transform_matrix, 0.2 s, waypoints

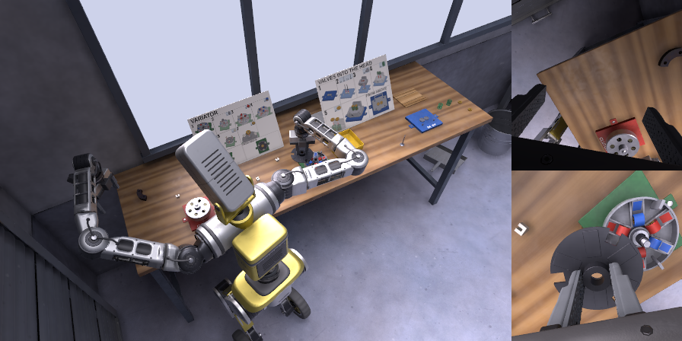R 213 -488 126, 0 0 -100, -68 -74 0, 29. L 472 308 286, 0 0 -100, 61 -80 0, 110. Base. Camera -576 327 1371, 53 -36 -77, -65 -75 -9
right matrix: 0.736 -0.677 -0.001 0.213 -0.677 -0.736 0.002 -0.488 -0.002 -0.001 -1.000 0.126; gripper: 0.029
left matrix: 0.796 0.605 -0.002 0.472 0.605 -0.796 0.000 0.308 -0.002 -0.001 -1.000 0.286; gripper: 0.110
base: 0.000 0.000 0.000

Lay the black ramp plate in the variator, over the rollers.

right matrix: 0.747 -0.664 -0.001 0.174 -0.664 -0.747 0.002 -0.536 -0.002 -0.001 -1.000 0.118; gripper: 0.019
left matrix: 0.796 0.605 -0.002 0.472 0.605 -0.796 0.000 0.307 -0.001 -0.001 -1.000 0.285
